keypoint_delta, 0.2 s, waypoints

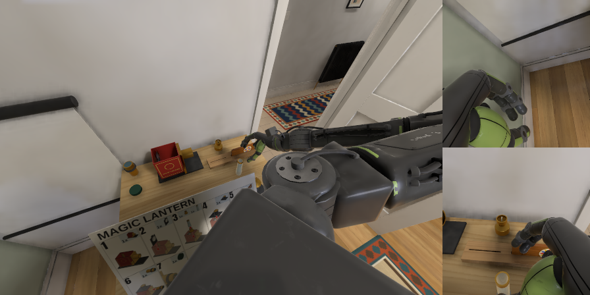R 108 470 402, -55 83 -8, -16 -1 99, 65, tips 15 6 124, 24 87 125, 7 86 126, -10 40 66, -22 39 60. L -594 429 -179, 13 98 -11, 72 -17 -67, 13, tips 15 -33 124, 24 -61 125, 6 -60 125, -10 -40 66, -22 -39 60. Base. Head -52 47. Camera 1413, 0 74 67, 100 0 0

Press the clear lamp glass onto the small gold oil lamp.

R504509499499498502503502494t500500500i500500500m500500500r500500499l500500500 L500500500503499497496501503t500500500i500499500m500500500r500500500l500500500 B500500500
